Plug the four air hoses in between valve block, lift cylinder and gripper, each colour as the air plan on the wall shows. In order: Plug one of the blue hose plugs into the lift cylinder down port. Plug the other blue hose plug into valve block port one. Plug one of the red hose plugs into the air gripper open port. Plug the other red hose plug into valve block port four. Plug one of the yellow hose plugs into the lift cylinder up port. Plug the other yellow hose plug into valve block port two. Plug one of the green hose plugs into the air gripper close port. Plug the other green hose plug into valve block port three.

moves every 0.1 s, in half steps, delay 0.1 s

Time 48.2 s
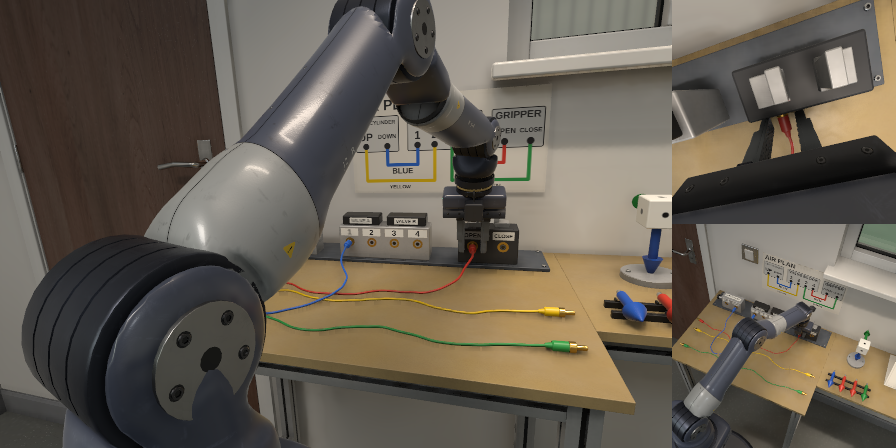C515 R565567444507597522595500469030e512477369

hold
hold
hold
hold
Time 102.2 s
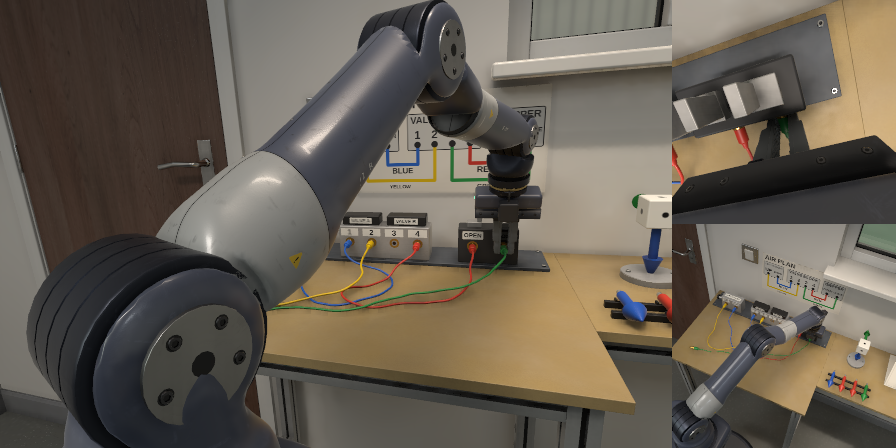C515 R578567439507597522595500469013e520483368

hold
hold
R496498495500500500517
hold
hold
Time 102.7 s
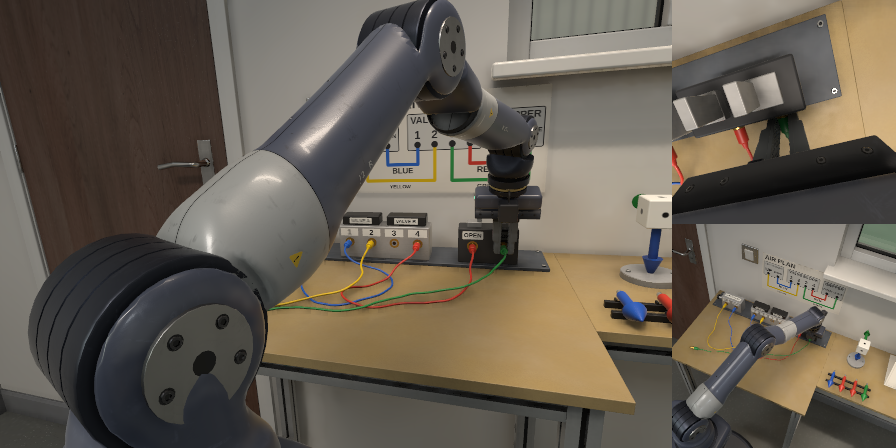C515 R578567439507597522595500469018e520482367

hold
hold
hold
R496486495
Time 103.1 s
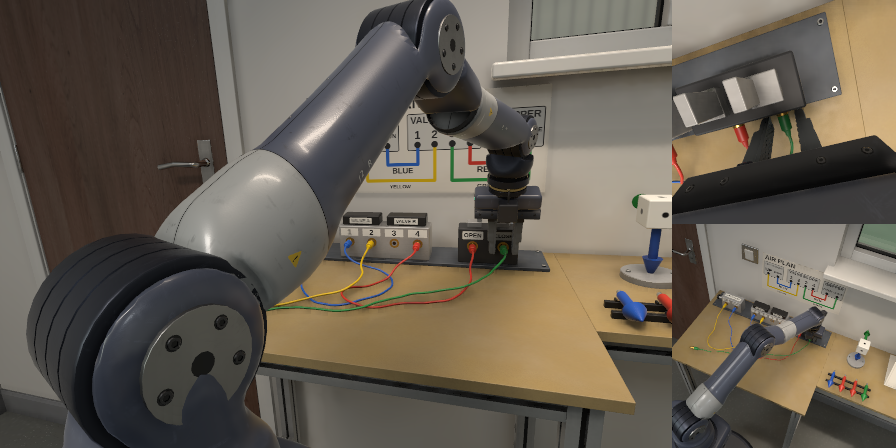C515 R578567439507597522595500469030e519481367

R490470490500498500500
R476448483500492500500
R458438479500486500500
R432452477500478500500
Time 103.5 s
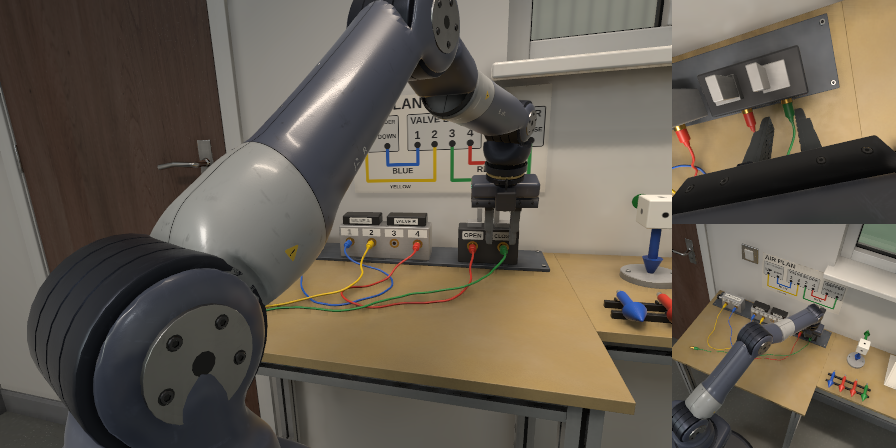C515 R575559437507597522596500473030e517477365

R407480478500474500500
R396494480500470500500
R391498481500466500500
R393498480501462502500
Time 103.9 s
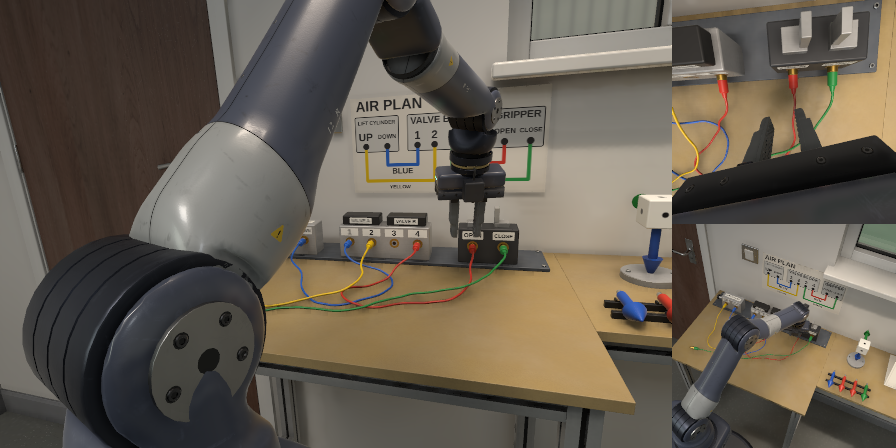C515 R554555433502597523600499494030e507463359

R393498480501460502500
R393498480500458500500
R390498479498456501500
R390498479498454501500
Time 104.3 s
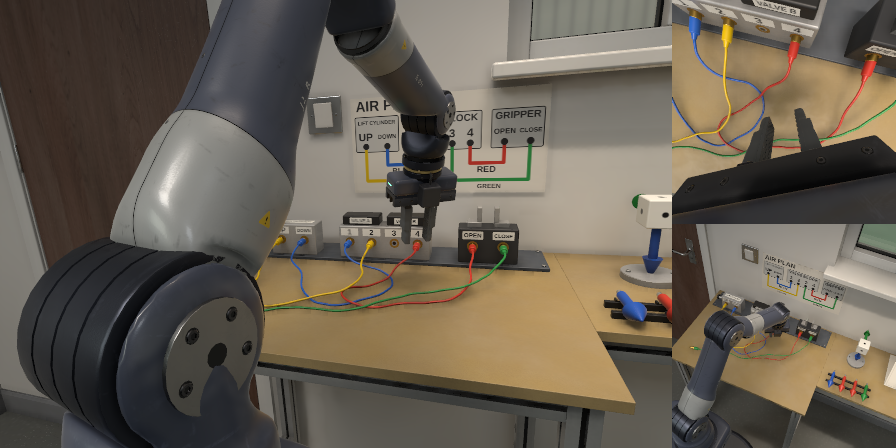C515 R530555429495597523597499525030e496454354

R390500479501452502503
R387500479501452502500
R386498477501450502500
R386498477501450502500
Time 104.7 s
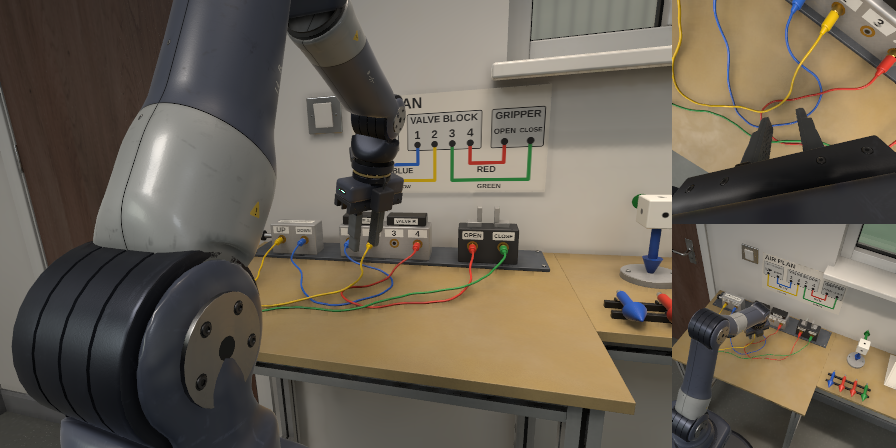C515 R505555424486597520582499558033e486449350

R385498476500452503500
R383498477498452501500
R383500477500454500500
R386500477501456502500
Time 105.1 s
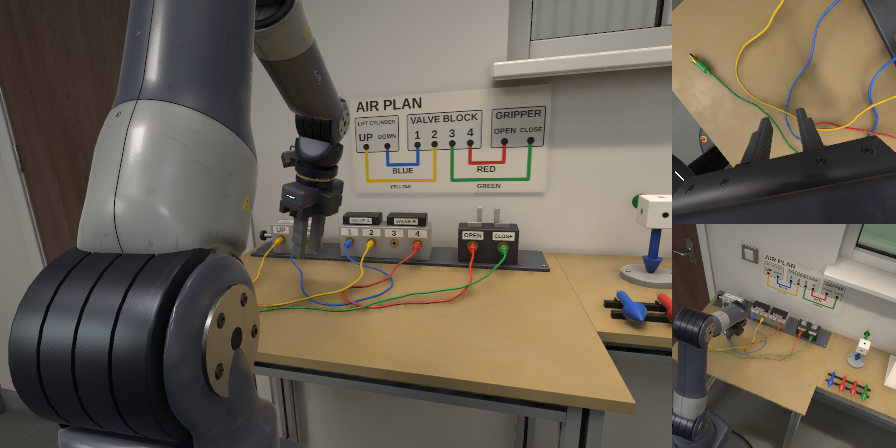C515 R480555420480597514555500584033e477446347

R382500475500458503500
R385508476500462503500
R392520478500466503500
R410536482500472503500
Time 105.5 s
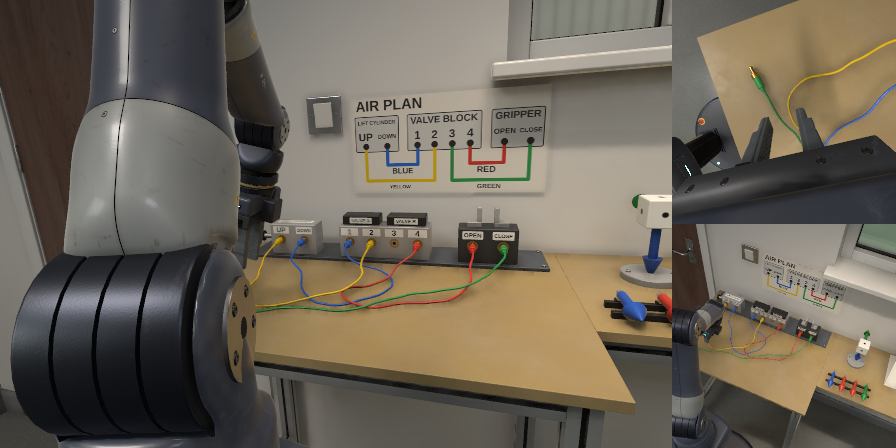C515 R454556415476597507527500596033e468445346

R426546484501478502500
R453540488501486502500
R475526494
R490512497
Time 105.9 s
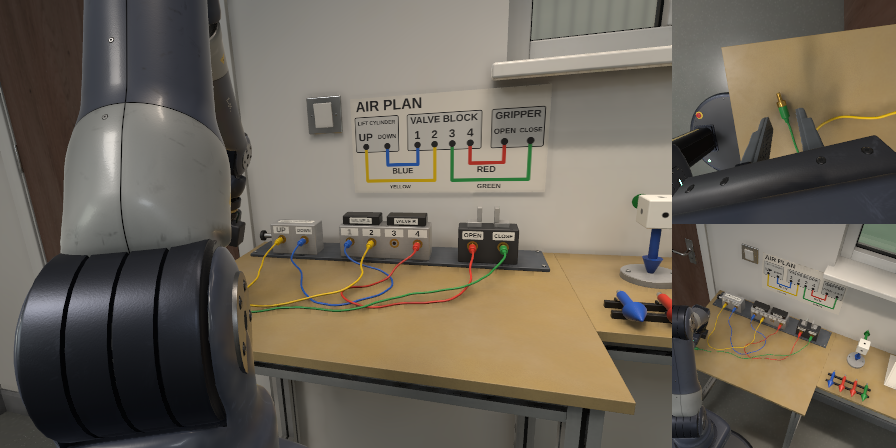C515 R440565412475597503513500599033e462447351

R496504498500500500500
hold
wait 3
R503498498
R504498499
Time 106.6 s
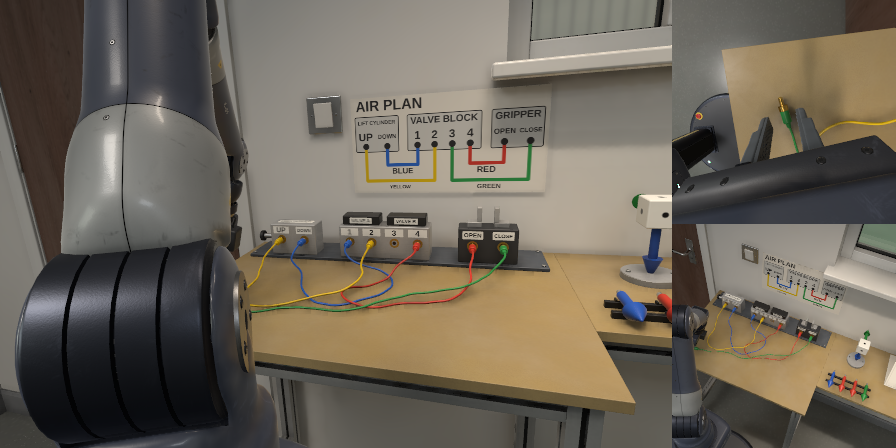C515 R439566412474597503512500599033e461448352

hold
hold
hold
R500508497
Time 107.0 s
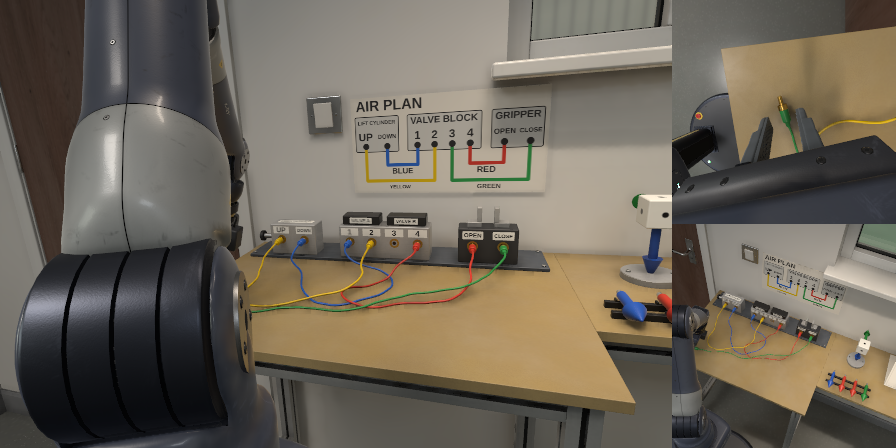C515 R440566412474597503513500599033e462448352

R499518496500498500500
R498530497
R499538498500498500500
R499532498500498500500
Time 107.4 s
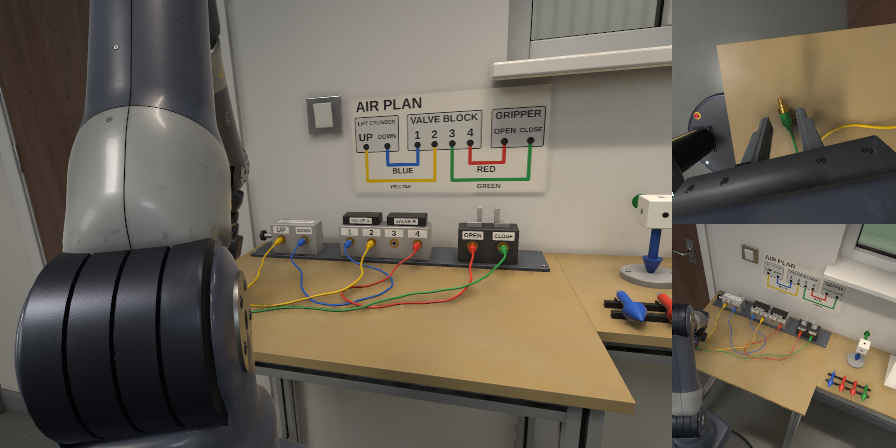C515 R439571412475597503511500599033e461450355

R500522500
R502512499
R502506499
hold
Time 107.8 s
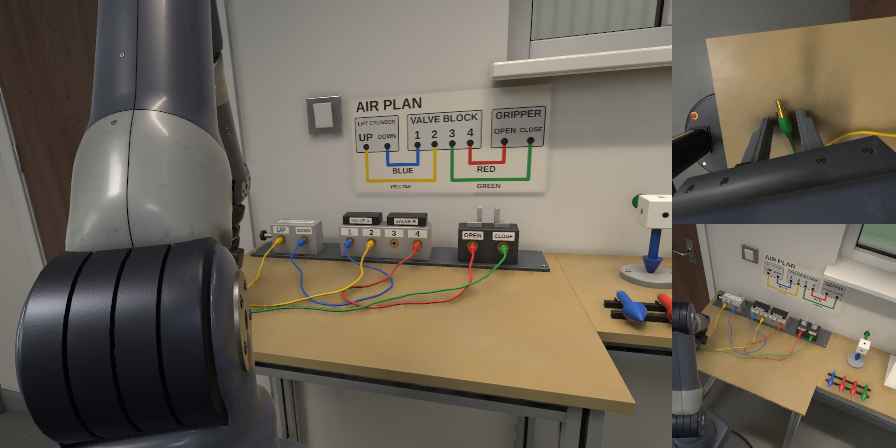C515 R439576412474597503511500599033e460452359

hold
R502500499500500500467
hold
hold
hold
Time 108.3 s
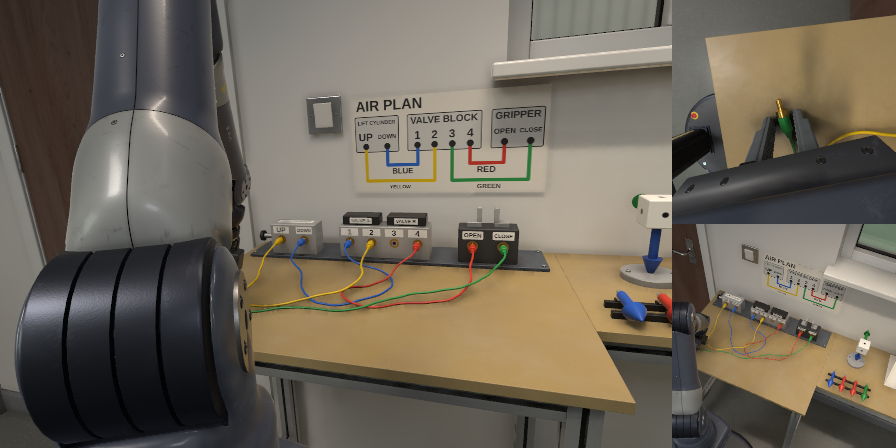C515 R439576412475597502511500599022e460452359

hold
hold
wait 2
R504486499
R510468503500502500500
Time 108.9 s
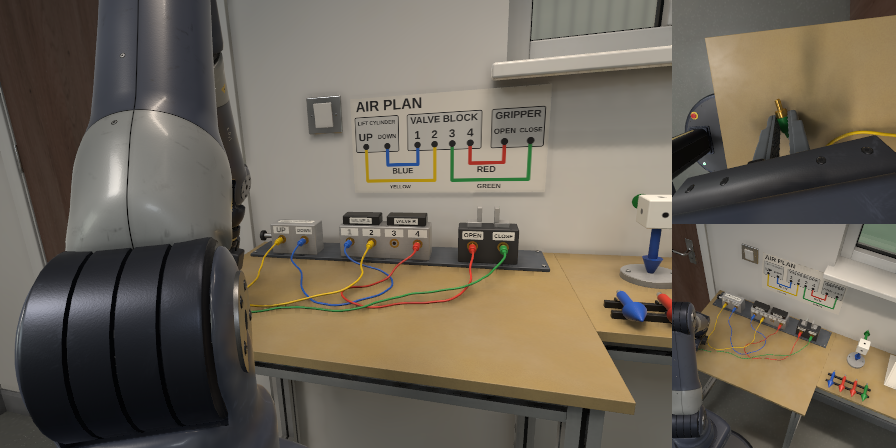C515 R439576412475597503511500599014e460452359

R520442510500514500500
R535426516500528500500
R560432525500542500500
R584452533500552500500
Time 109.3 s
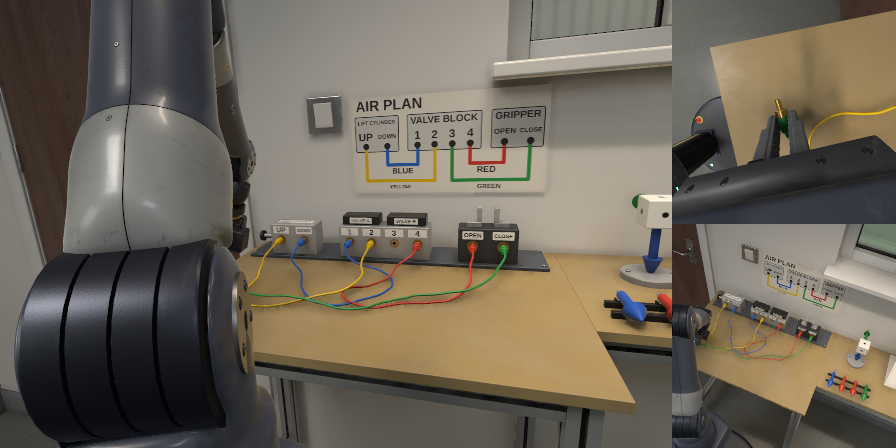C515 R443565414475597505522500598014e463448352

R594474539500558500500
R591490536499558498500
R587496534499556498500
R587496534500556497500
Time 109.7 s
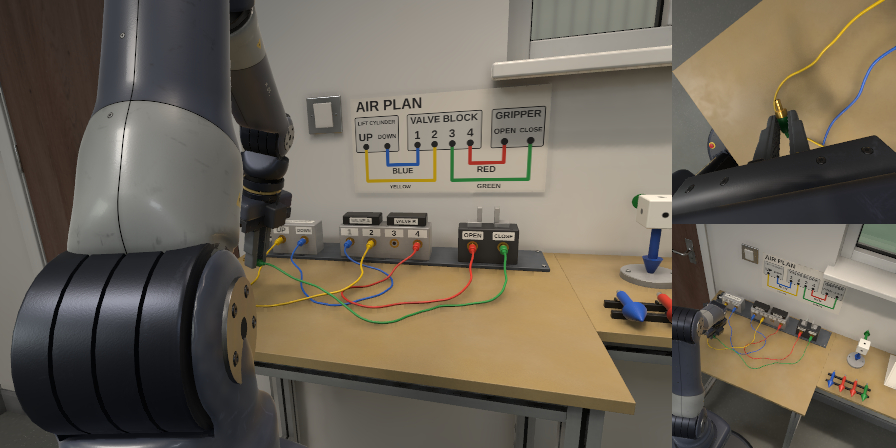C515 R462558422479597514559501580014e470446349

R583498532500558497500
R582496530500558500500
R585496530500558500500
R585496530499556498500
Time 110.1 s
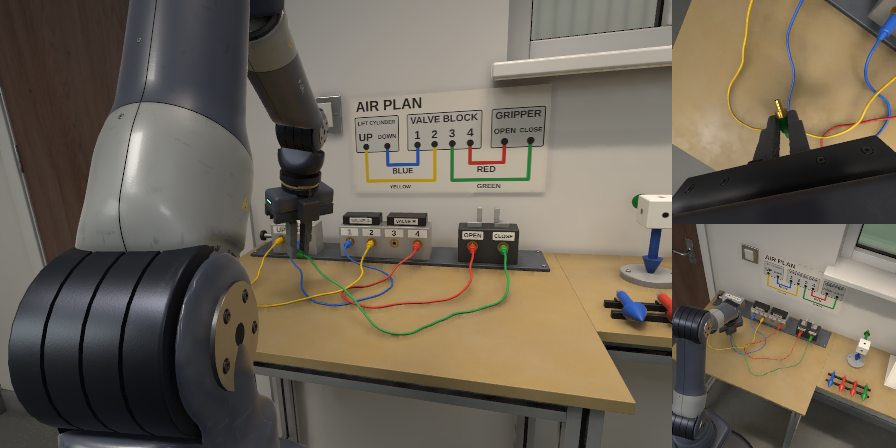C515 R481558429488597521588501547014e475448351

R589496532499558498500
R590498534500558500500
R592508540500556500500
R594522546499554498500
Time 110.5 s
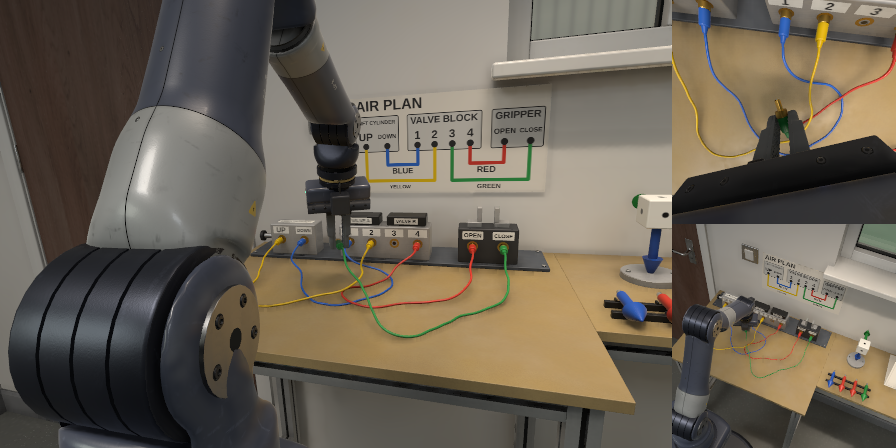C515 R500557436498597523600501505014e481451356

R581534549499546498500
R562540548502536499500
R542532541502522499500
R521516530
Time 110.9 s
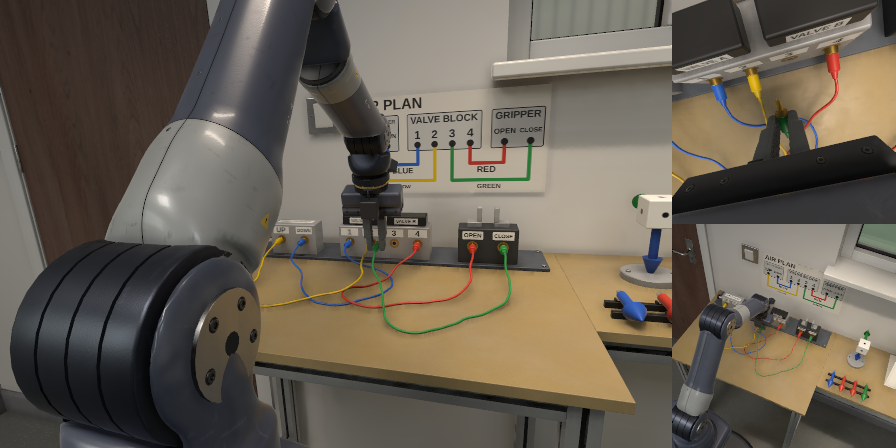C515 R518564447507597522596500470014e489461367

R507506515
hold
hold
hold
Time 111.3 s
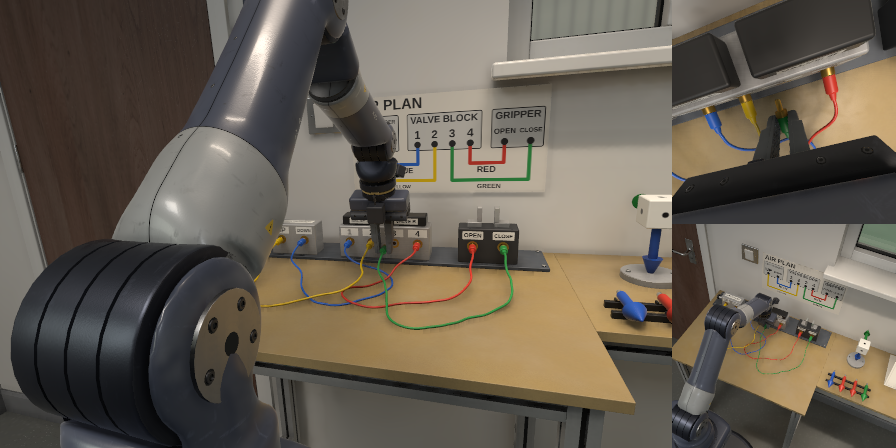C515 R521567451508597522594500467014e490465371

hold
hold
R498498497
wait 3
R502498499
R507498499500502500500
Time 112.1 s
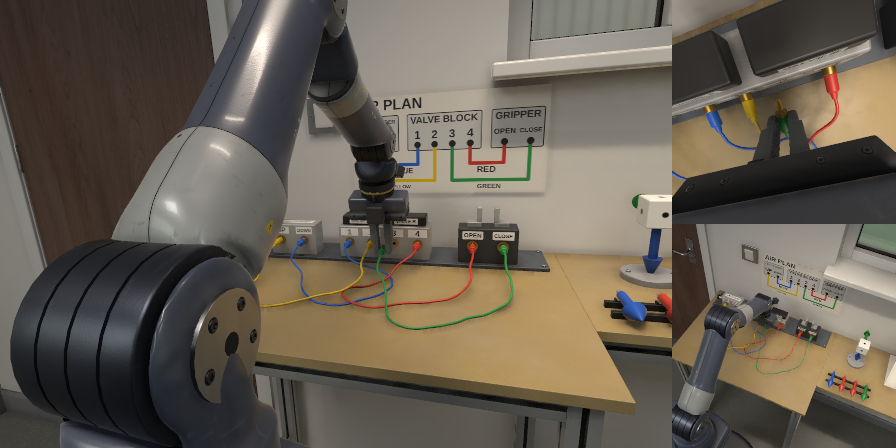C515 R521567451508597522595500467014e490465371

R510498500
R510498500
R511498501
R511498501
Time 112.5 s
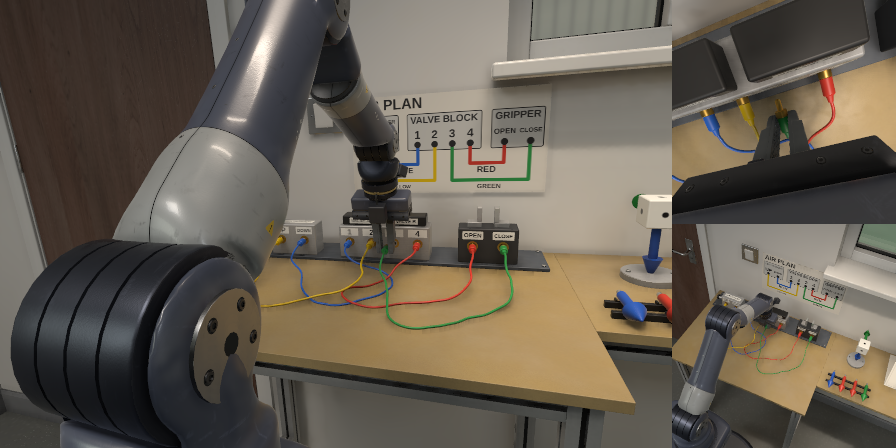C515 R522567451508597521594500467014e491466371

R511498501
R510496503
R506498505
R503498508
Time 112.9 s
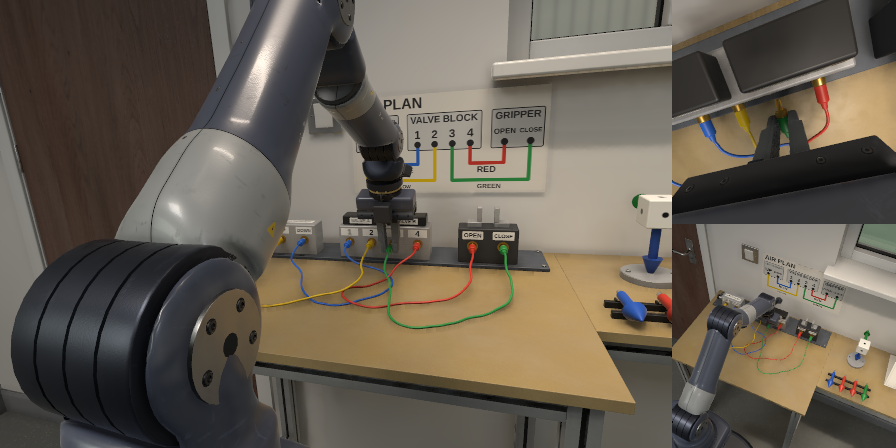C515 R525567452508597521594500467014e492467371

R505498509
R505498509
R503498508
R502498509
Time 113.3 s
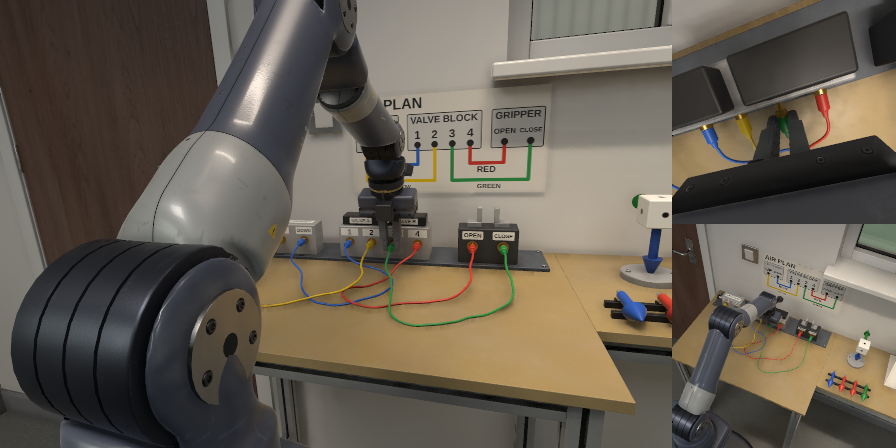C515 R526567454508597521594500467014e493469373

R503498510
R504498515
R504498515
R504498515
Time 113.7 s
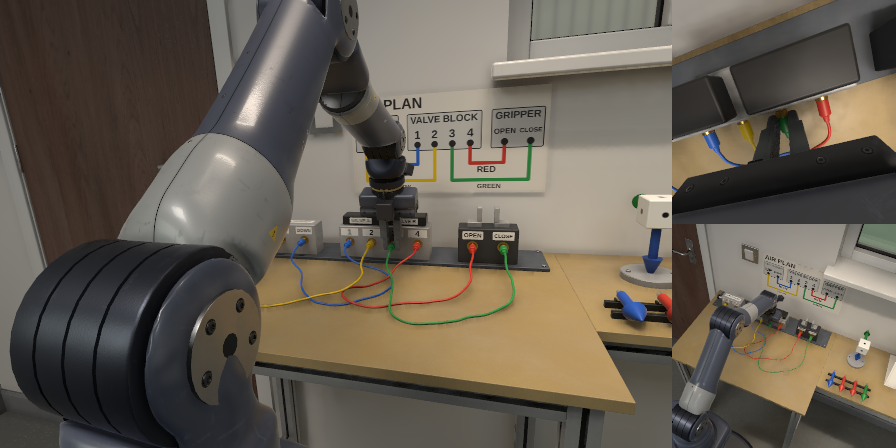C515 R526567456508598520594500466014e493470374

R506498518
R506498521
hold
R503498510
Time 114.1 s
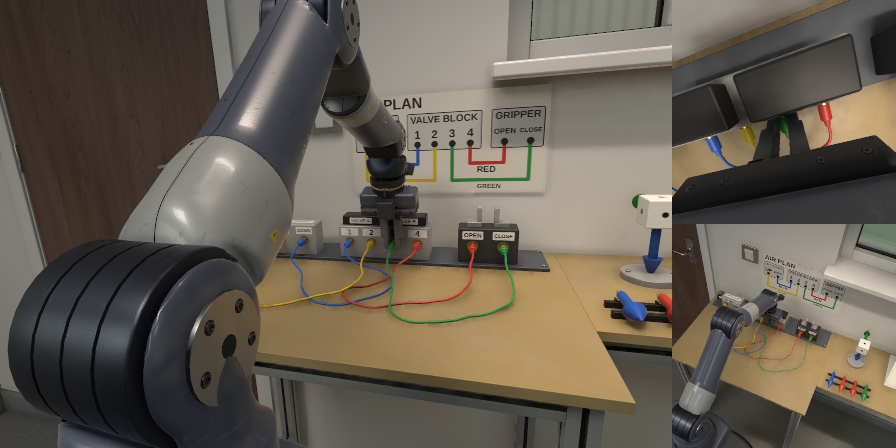C515 R527567457507598520594500467014e494472375

R502498506
R500498503
R499498498
R499498496
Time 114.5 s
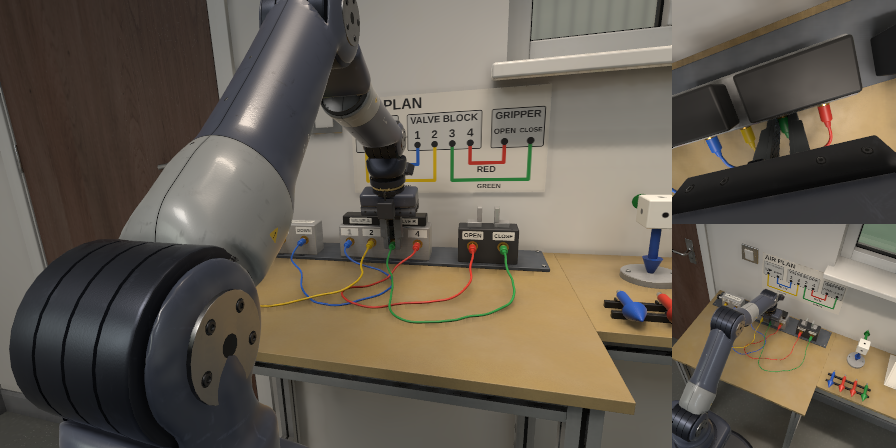C515 R527567457508598520594500467014e493471375

R498498494
hold
hold
hold
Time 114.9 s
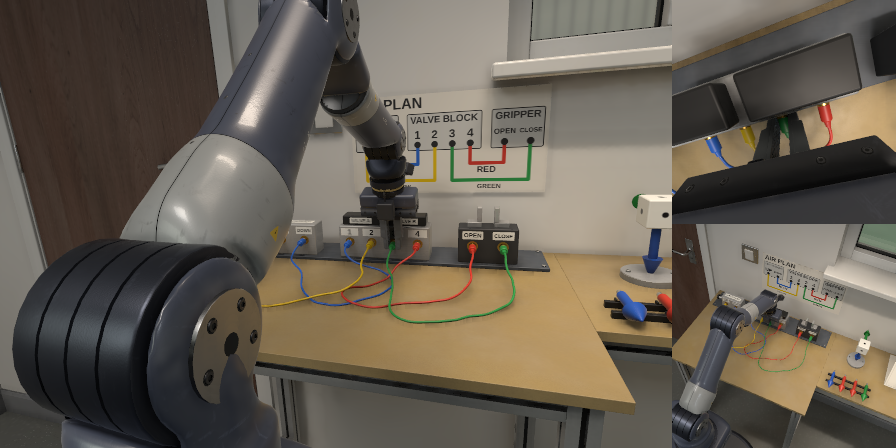C515 R527567457508597522594500467014e493470374

R500498497500500500500
hold
hold
hold
R500498497
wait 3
R500498497500500500517
hold
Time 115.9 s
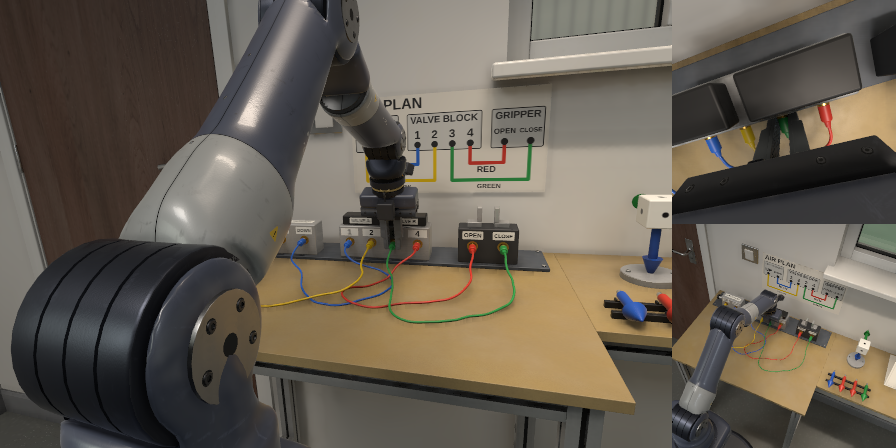C515 R527567457508597522594500467015e493471374

hold
hold
hold
hold
R497484492
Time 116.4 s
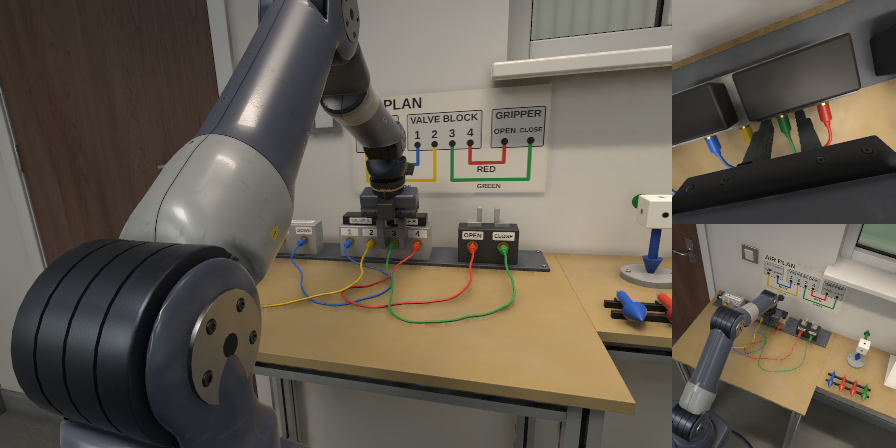C515 R527567457508597522594500467031e493471374

R495466486500500500503
R492442476
R489426466503500500510
R483420452506500498500
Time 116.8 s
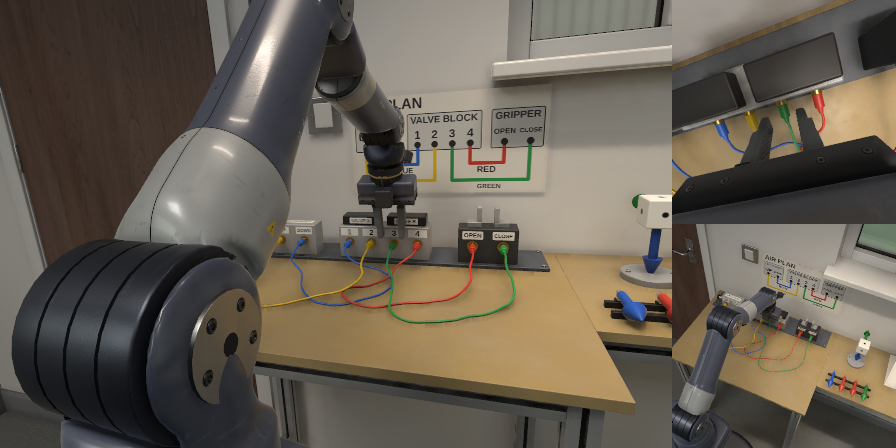C515 R525558453508597522594500467038e492466371

R479422440508500497512
R476424433510498497500
R475422428512498496514
R473422427512498496500
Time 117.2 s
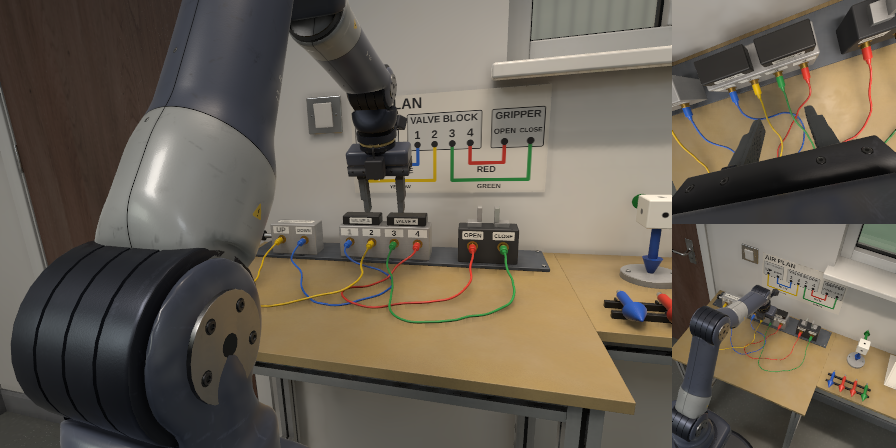C515 R520541440510595529595500467059e486452355

R473422430512498496513
R476426433510498497500
R476434437507498499505
R483452452
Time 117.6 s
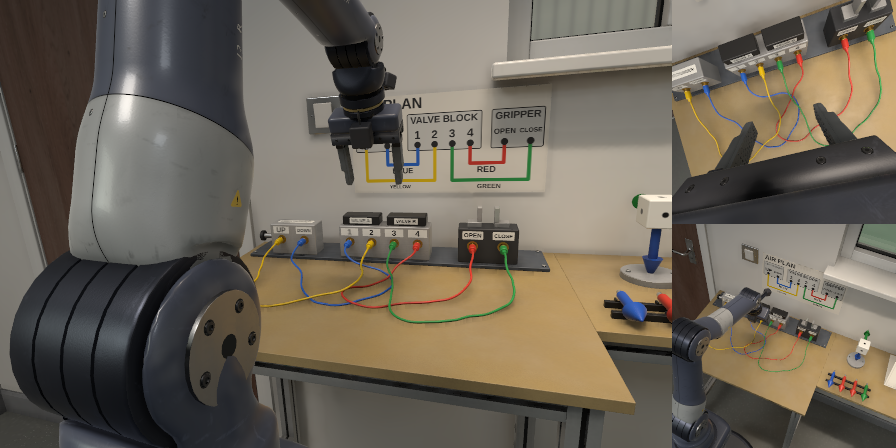C515 R514524426513592538595500469080e477441333

R491470472
R496486488500500500500
hold
hold
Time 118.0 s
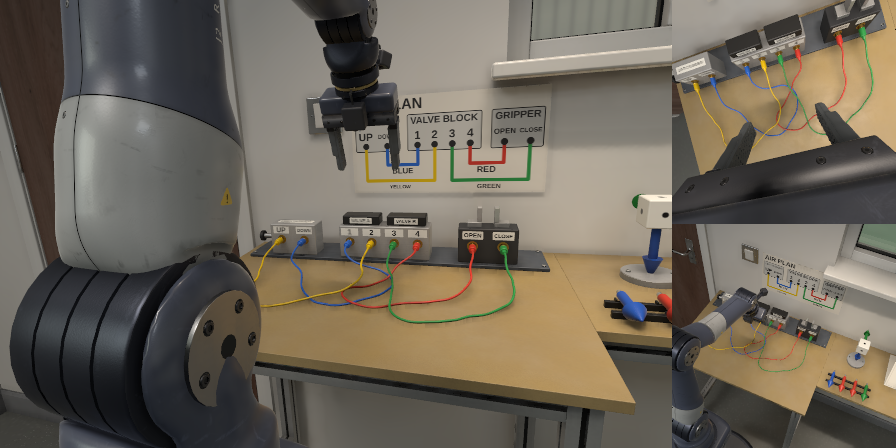C515 R512519420513591539595500469081e474438323

hold
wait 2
R503500500
hold
hold
